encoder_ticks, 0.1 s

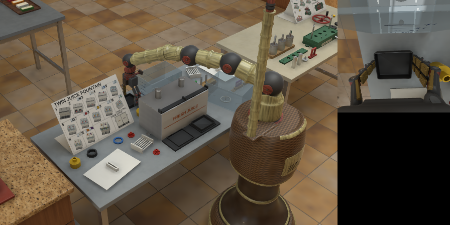R joints -21 76 7 32 0 64 -71, 822 297 21, 1 0 -100, -100 -2 -1, 109. Torso joints 192. Base. Camera -990 1608 1616, 59 -53 -61, -66 -75 1
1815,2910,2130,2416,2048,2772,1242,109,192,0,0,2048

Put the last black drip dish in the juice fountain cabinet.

1815,2904,2131,2420,2048,2774,1242,102,192,0,0,2048
